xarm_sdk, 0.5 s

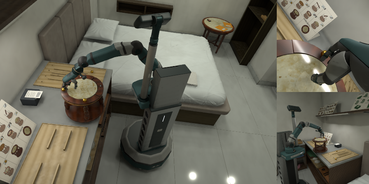R 98 678 1041, 0 -1 -100, 8 100 -1, 28, tips 15 14 124, 16 72 125, 7 44 74. Base. Camera -960 663 2048, 63 -31 -71, -34 -93 11
arm.set_servo_cartesian([97.6, 678.1, 1041.3, -179.2, 0.0, 175.5])
arm.set_gripper_position(251)
arm.move_thumb(15.2, 14.4, 124.1)
arm.move_index(16.1, 71.7, 124.6)
arm.move_middle(6.7, 43.8, 73.8)
base.move(0.0, 0.0, 0.0)

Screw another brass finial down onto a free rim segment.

arm.set_servo_cartesian([88.5, 698.3, 1040.4, -179.2, -0.1, 176.6])
arm.set_gripper_position(303)
arm.move_thumb(15.2, 14.3, 124.1)
arm.move_index(15.7, 84.7, 125.6)
arm.move_middle(6.6, 43.8, 73.9)
base.move(-0.1, 0.0, 0.0)
